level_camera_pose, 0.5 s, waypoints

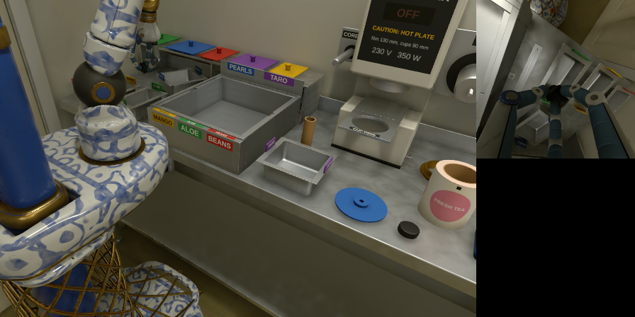R -295 374 1095, -14 99 4, -83 -14 54, 19, tips 0 -20 146, 15 8 147, -13 7 147. Base. Camera 1425, 3 56 83, 100 -5 0
R426594524486599504417486554019t500500500i500500500m500500500 B500500500

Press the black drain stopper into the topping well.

R426593523486599504417486554004t500507498i489494494m511494494 B506505487
